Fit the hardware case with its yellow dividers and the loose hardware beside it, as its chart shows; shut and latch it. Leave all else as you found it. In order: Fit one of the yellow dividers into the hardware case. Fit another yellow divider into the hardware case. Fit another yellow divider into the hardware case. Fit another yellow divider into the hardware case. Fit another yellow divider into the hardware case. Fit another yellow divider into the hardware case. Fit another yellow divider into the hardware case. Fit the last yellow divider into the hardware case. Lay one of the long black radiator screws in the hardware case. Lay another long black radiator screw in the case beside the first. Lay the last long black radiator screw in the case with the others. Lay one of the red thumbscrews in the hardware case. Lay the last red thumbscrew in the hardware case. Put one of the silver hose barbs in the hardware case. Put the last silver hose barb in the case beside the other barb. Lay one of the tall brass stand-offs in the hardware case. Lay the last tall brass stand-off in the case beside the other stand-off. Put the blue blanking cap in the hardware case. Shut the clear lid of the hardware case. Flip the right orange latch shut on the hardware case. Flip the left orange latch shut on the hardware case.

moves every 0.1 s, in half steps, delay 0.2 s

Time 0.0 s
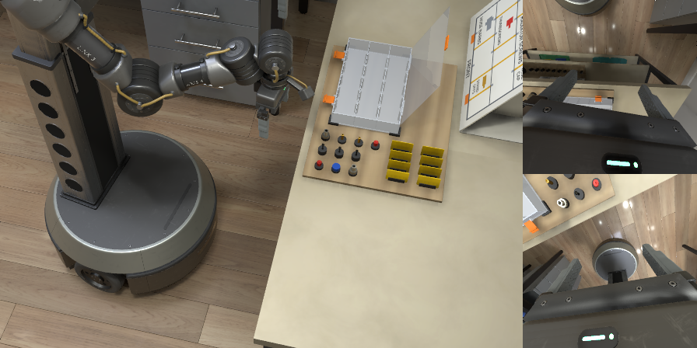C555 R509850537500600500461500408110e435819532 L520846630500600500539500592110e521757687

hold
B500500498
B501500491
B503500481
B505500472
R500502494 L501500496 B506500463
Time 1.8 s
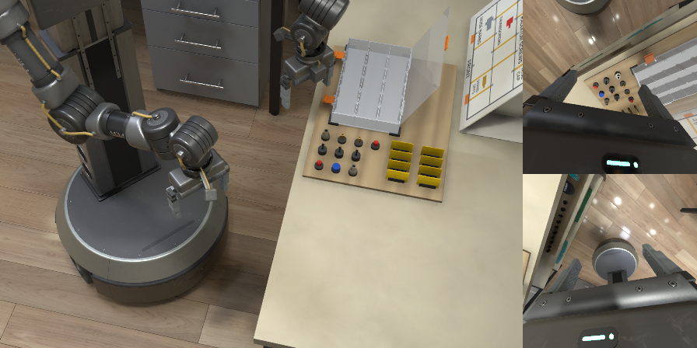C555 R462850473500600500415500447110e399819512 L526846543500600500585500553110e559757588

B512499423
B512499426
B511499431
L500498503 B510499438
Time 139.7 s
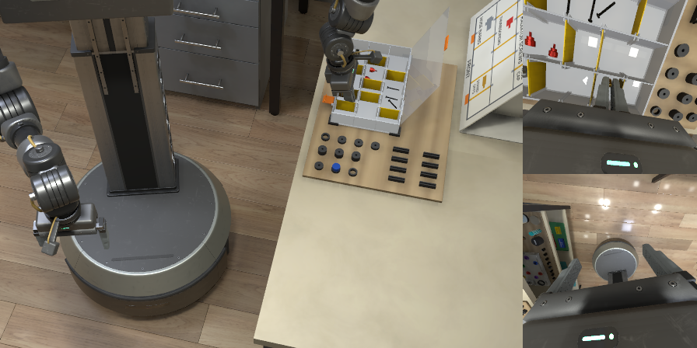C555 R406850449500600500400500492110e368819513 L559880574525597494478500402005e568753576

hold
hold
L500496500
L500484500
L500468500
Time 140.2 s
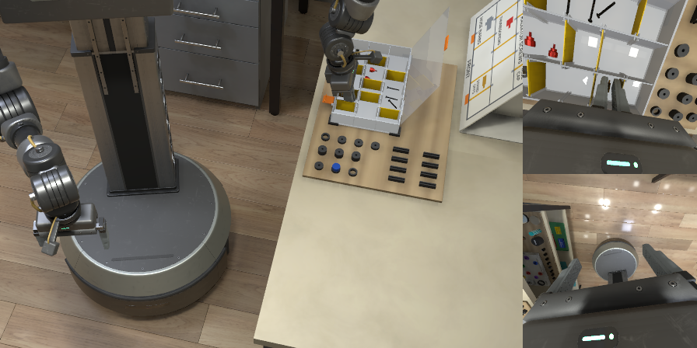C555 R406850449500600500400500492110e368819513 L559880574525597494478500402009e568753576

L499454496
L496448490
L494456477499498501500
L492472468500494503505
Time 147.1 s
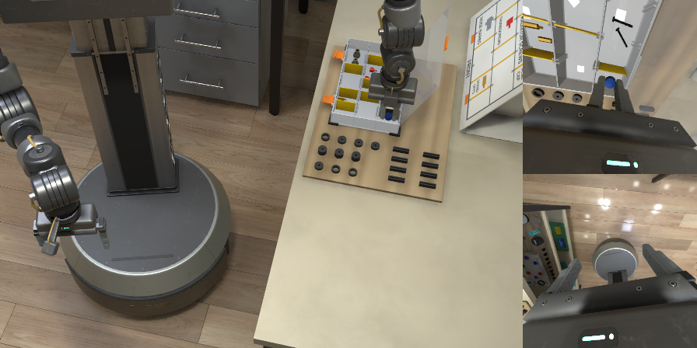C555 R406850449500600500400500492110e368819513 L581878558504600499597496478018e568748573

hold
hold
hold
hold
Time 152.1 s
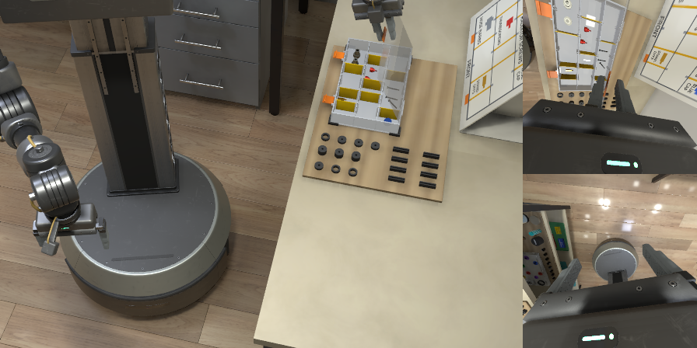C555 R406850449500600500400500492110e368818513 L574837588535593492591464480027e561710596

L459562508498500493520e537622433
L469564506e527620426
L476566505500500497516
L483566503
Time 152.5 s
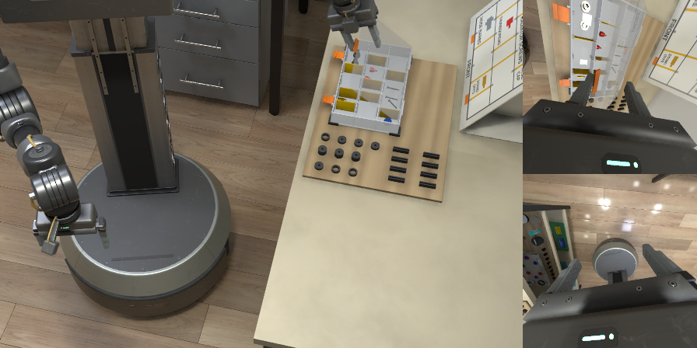C555 R406850449500600500400500492110e368818513 L564849590540591491589459480065e568733585

L487560502
L490556502e496564485
L492548503500500500500
L494542503
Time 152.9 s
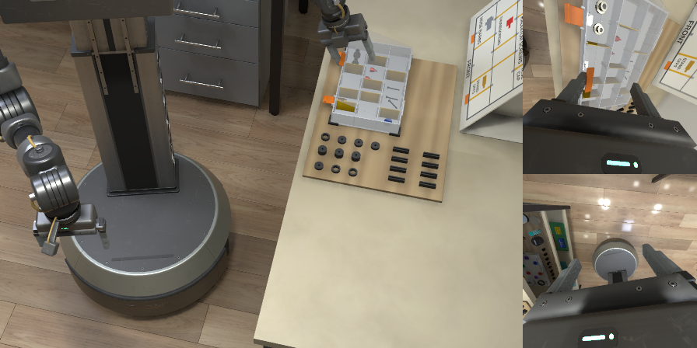C555 R406850449500600500400500492110e368818513 L561861591541591491589458480079e568750578

L496532499
L499522499
L500516500e497510506
L500510500e497506509
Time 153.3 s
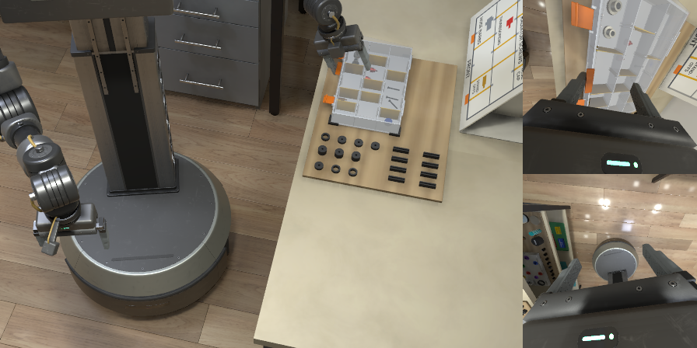C555 R406850449500600500400500492110e368818513 L560869591541591491589458480078e567757577

L500506500e499502507
L500506500e499502504
hold
L500504500
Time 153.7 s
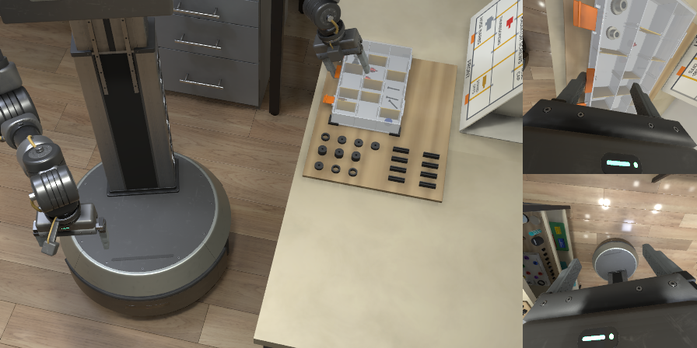C555 R406850449500600500400500492110e368818513 L560872591541591491589458480079e566758578

L500504500
L500504500
L500504500
L500504500
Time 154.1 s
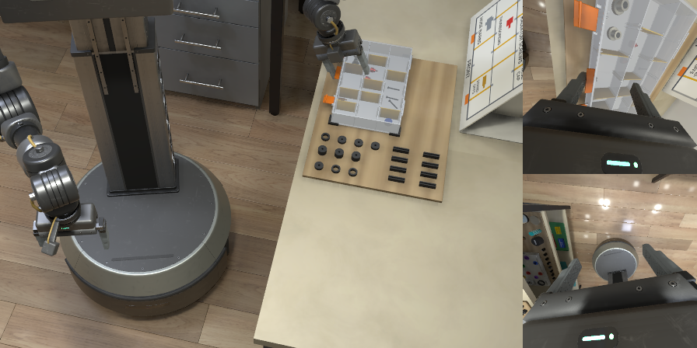C555 R406850449500600500400500492110e368818513 L560873591541591491589458480078e566758579

L499504499
L499504499
L497504500
L499504501
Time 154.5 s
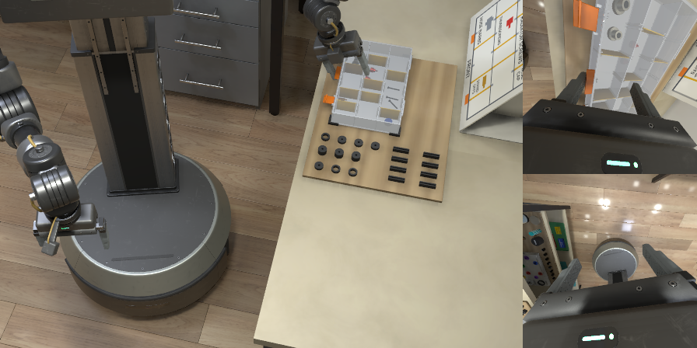C555 R406850449500600500400500492110e368818513 L560873591541591491589458480078e566759578

L500504500
L501504501
L500506500
L500506500
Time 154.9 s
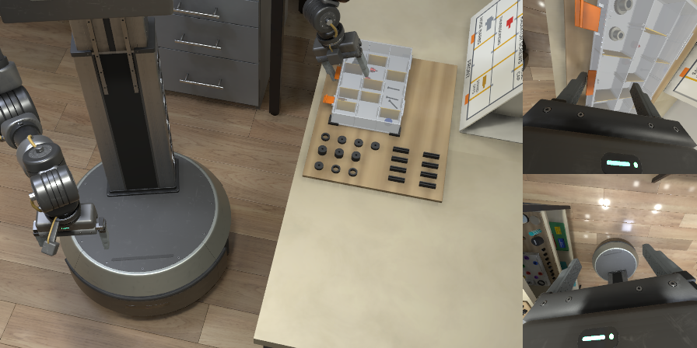C555 R406850449500600500400500492110e368818513 L559874591541591491589458480078e566760578

L500504500
hold
hold
L486494503500500500506
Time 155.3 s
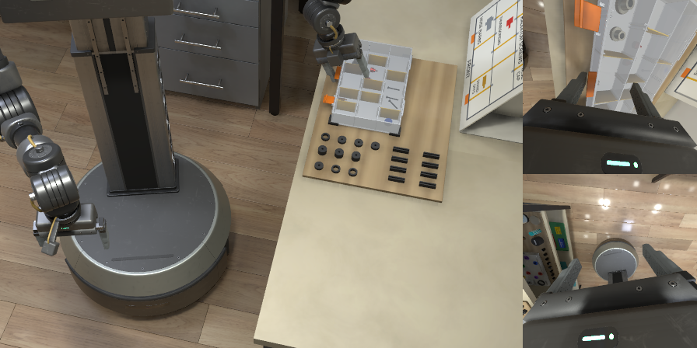C555 R406850449500600500400500492110e368818513 L560875591541591491589458480078e566761578

L473488505500500500513
L465488496
L464490479500500500513
L470500448
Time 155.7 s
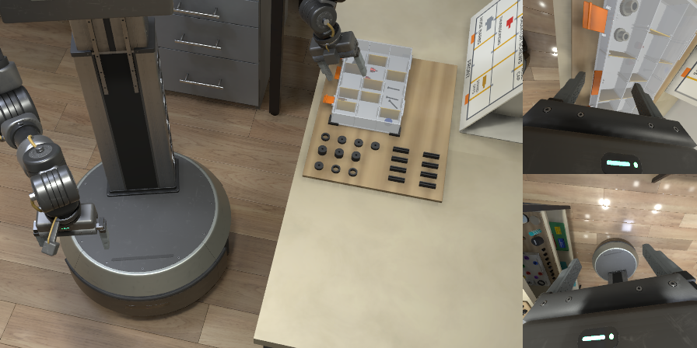C555 R406850449500600500400500492110e368818513 L555874591541591491589458480091e565762579

L478508425500500500503
L486510420
L493508432
L505506455
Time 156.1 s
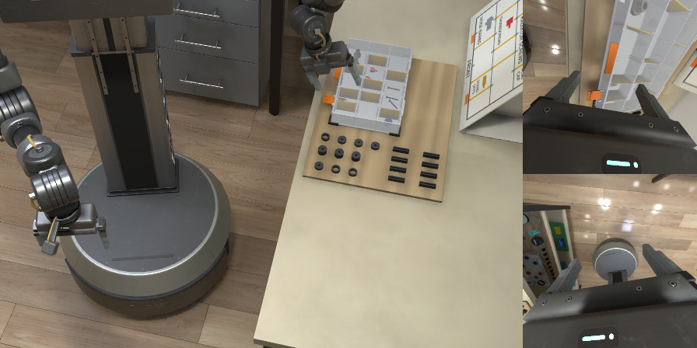C555 R406850449500600500400500492110e368818513 L551874579541591491589458480100e566762576

L514500474
L517486488
L514472494
L514466497
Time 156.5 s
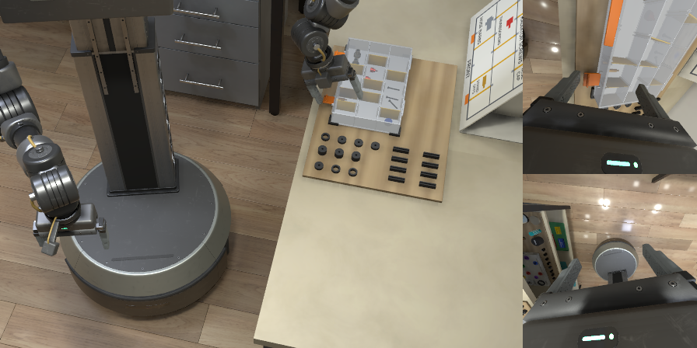C555 R406850449500600500400500492110e368818513 L552875572541591491589458480100e566760575

L521468495
L524480495
L520488497
L510494498
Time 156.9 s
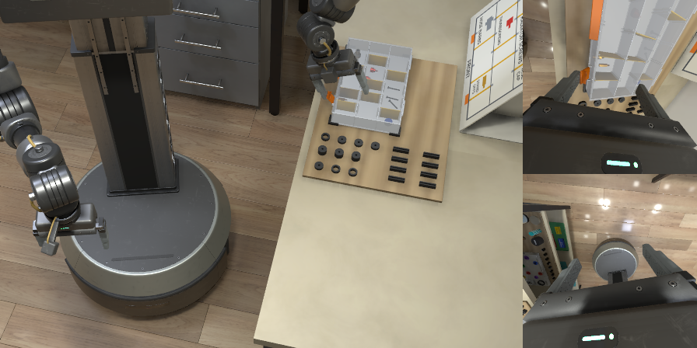C555 R406850449500600500400500492110e368818513 L556868572541591491589458480100e568750576

hold
hold
hold
hold
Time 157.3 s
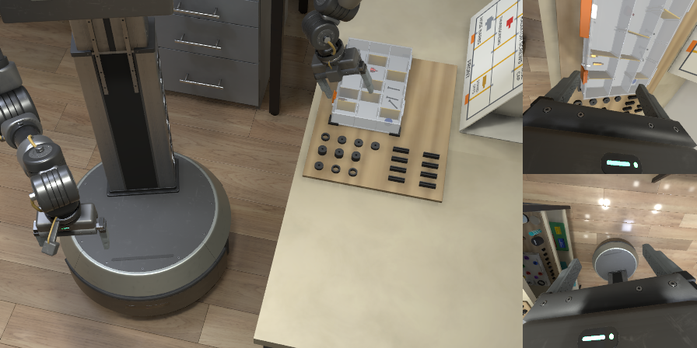C555 R406850449500600500400500492110e368818513 L557868571541591491589458480100e568749576

L486502503
L473504507
L466508523
L471512541
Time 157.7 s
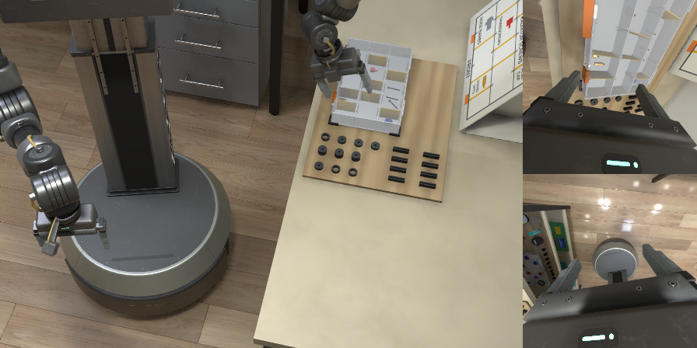C555 R406850449500600500400500492110e368818513 L556868572541591491589458480100e568750576

L487514565
L507514585
L518516596
L520516600
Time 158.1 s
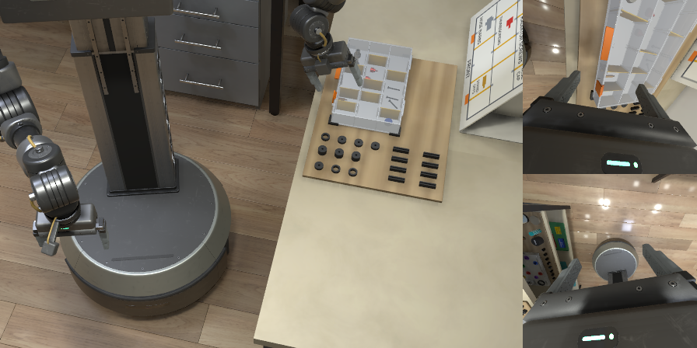C555 R406850449500600500400500492110e368818513 L552871583541591491589458480100e566759578

L520516597
L521514596
L519512578
L521508559
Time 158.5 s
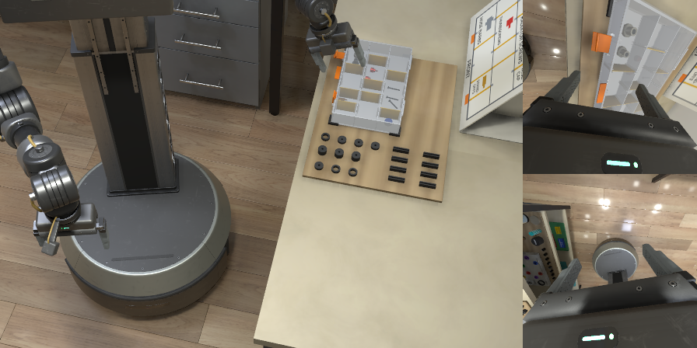C555 R406850449500600500400500492110e368818513 L556874603541591491589458480100e564766583

L522506532
L523500514
L518486501
L514472497
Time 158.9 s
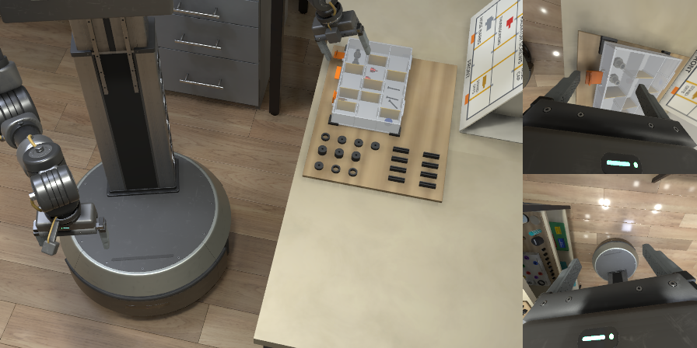C555 R406850449500600500400500492110e368818513 L561875611541591491589458480100e563768585

L514466497
L521468495
L521478495
L518488496
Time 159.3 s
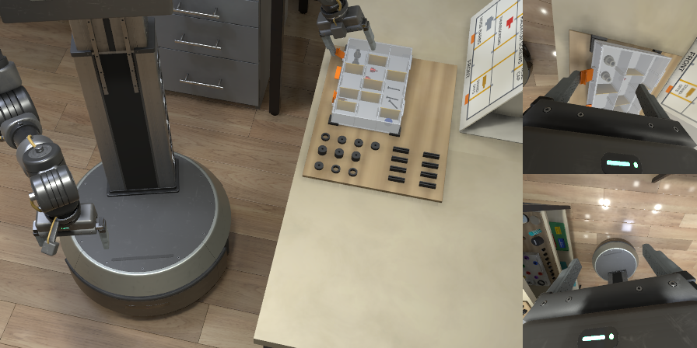C555 R406850449500600500400500492110e368818513 L564869611541591491589458480100e565762585

hold
L504496499
hold
hold
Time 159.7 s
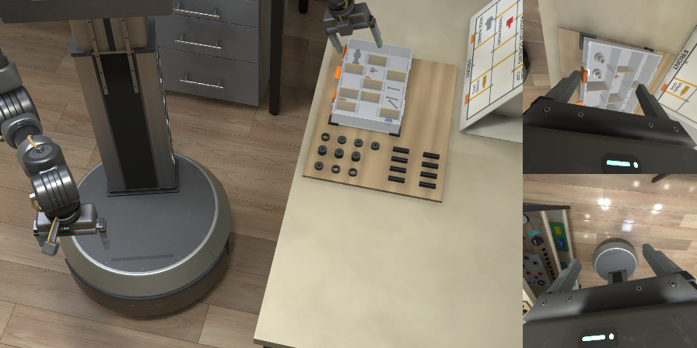C555 R406850449500600500400500492110e368818513 L566868610541591491589458480100e565759584

hold
L489494503
L479486505
L469470506
L468452505500500500505
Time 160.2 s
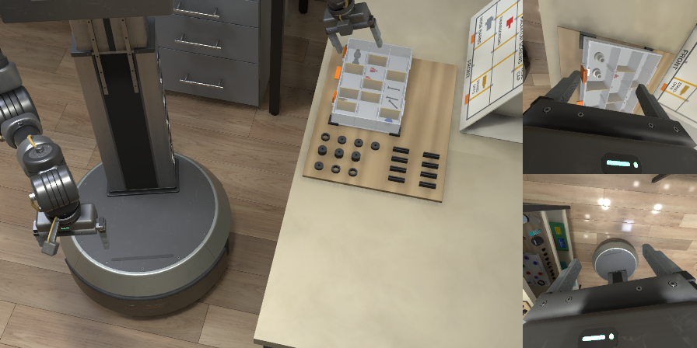C555 R406850449500600500400500492110e368818513 L565867611541591491589458480100e565759584

L477430503
L491414497500500500507
L500410492
L501414490
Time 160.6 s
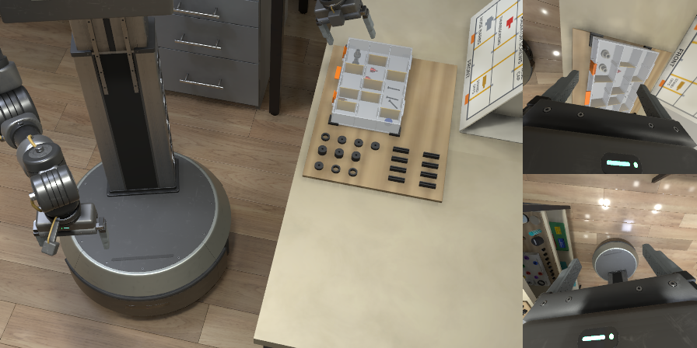C555 R406850449500600500400500492110e368818513 L560856611541591491589458480109e566753585

L501432493
L503456497
L501480499
hold
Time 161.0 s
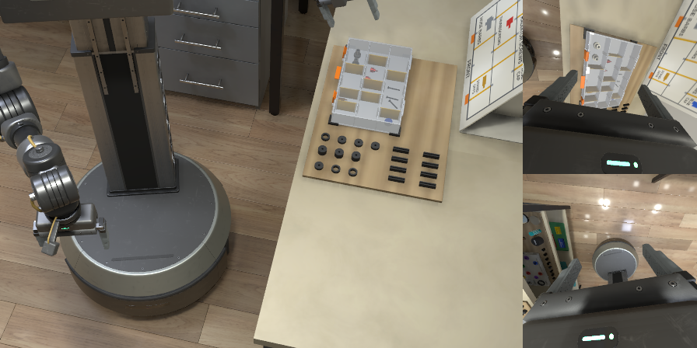C555 R406850449500600500400500492110e368818513 L560841610541591492589458480109e568743582

hold
L500500500
hold
hold
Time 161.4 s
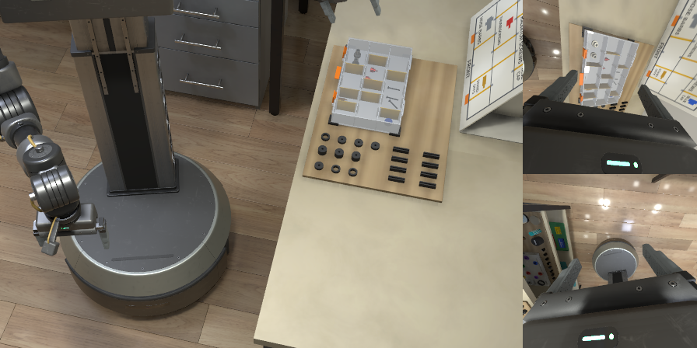C555 R406850449500600500400500492110e368818513 L560839610541591491589458480109e568742582

hold
hold
hold
hold
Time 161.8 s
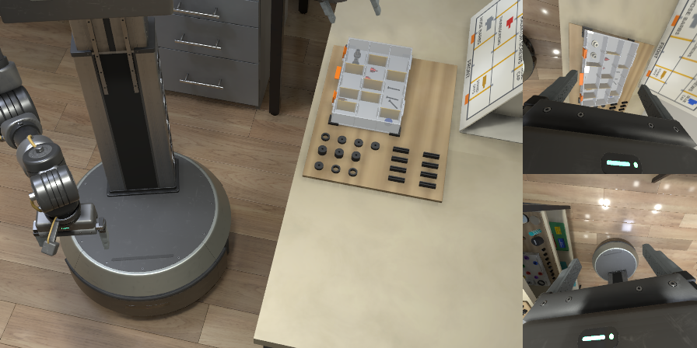C555 R406850449500600500400500492110e368818513 L560839610541591491589458480109e568742582

hold
hold
hold
hold
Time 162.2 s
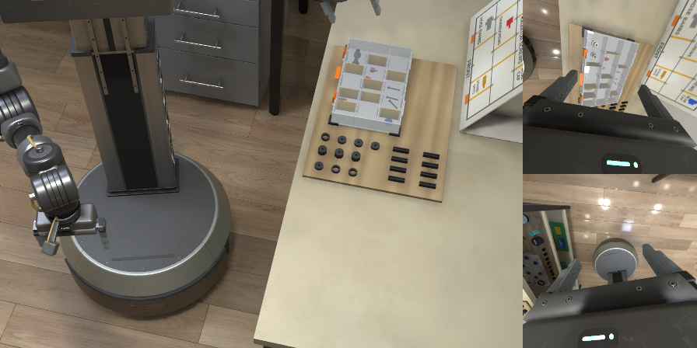C555 R406850449500600500400500492110e368818513 L560839610541591491589458480109e568742582

done
